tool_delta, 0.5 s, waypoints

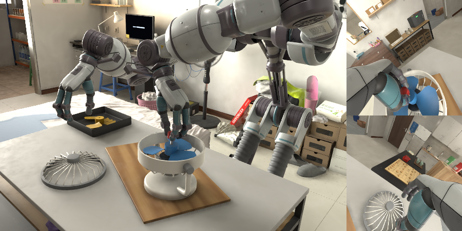R -315 385 1013, 0 100 -1, -64 -1 -77, 62, tips 21 17 153, 34 99 155, 9 99 154. L 6 391 880, 0 100 -1, -66 1 75, 16, tips 21 -38 152, 33 -75 154, 9 -75 154. Camera 586, 1 36 93, 100 -3 0

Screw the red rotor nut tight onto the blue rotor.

R500500500500500500499t500500500i500500500m500500500 L503503514500500500485t502480494i498511496m500509496
